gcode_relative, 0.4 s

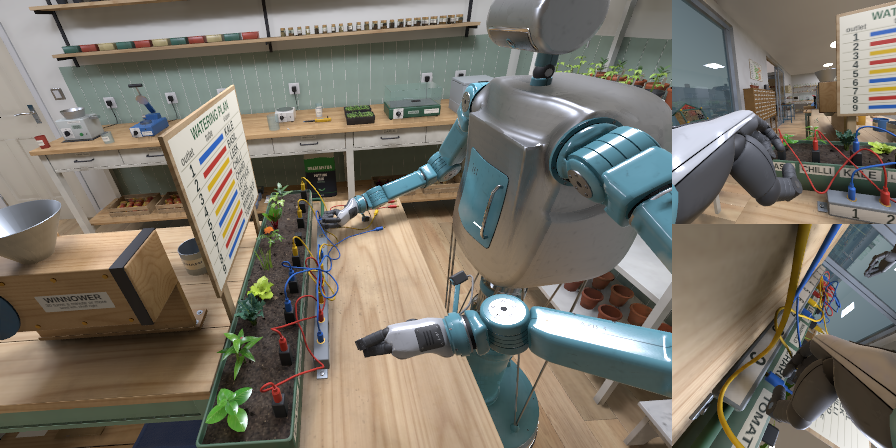R 547 -257 66, 97 -20 -12, 21 98 4, 8, tips 18 30 107, 18 62 108, 6 43 73. L 443 334 171, 63 -43 -65, -76 -50 -41, 12, tips 17 -28 106, 17 -66 108, 6 -44 74. Base. Camera 481 696 652, 1 -84 -54, -100 3 -7

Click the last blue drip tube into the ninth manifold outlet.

T1 G91 G1 X1.0 Y-0.9 Z7.2 A0.0 B0.0 C0.0 S9.5
T1 M100 (thumb) -1.1 2.2 -1.1
T2 G91 G1 X0.0 Y0.0 Z0.0 A0.0 B0.0 C0.0 S12.4
